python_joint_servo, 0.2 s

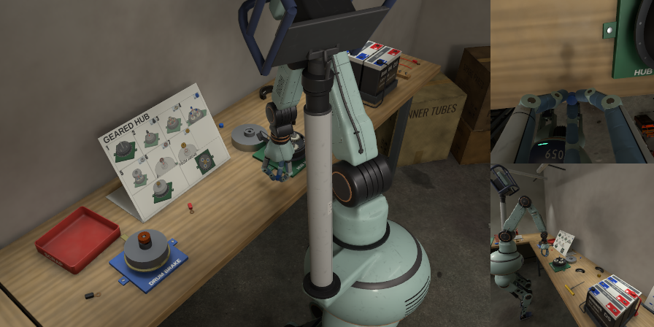R joints 13 20 134 6 19 102, 317 -79 71, 0 0 -100, -51 -86 0, 13, tips 0 -15 146, 13 7 146, -12 7 146. Torso joints 278. Base. Camera -510 840 1133, 57 -53 -63, -69 -73 -1
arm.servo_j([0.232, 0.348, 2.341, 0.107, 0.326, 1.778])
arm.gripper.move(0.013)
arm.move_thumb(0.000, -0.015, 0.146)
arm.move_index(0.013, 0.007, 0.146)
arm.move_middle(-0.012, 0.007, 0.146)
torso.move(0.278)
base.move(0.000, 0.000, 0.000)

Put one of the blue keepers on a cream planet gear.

arm.servo_j([0.304, 0.304, 2.258, 0.090, 0.457, 1.797])
arm.gripper.move(0.000)
arm.move_thumb(0.000, -0.006, 0.142)
arm.move_index(0.001, 0.000, 0.139)
arm.move_middle(-0.001, 0.001, 0.140)
